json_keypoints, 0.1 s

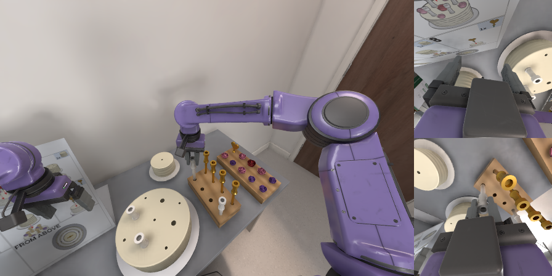R 504 -42 176, 0 0 -100, -27 -96 0, 24. L 400 339 172, 0 0 -100, 0 -100 0, 94. Base. Camera 134 -18 593, 76 -17 -63, -21 -98 0
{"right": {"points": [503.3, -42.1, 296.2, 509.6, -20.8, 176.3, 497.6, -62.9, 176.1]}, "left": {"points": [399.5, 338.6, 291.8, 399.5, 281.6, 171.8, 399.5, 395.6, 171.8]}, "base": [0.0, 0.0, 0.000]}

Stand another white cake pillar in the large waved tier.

{"right": {"points": [496.5, -32.0, 335.1, 499.4, -22.3, 215.1, 493.9, -41.6, 215.1]}, "left": {"points": [399.8, 338.6, 291.7, 399.8, 281.7, 171.7, 399.8, 395.7, 171.7]}}
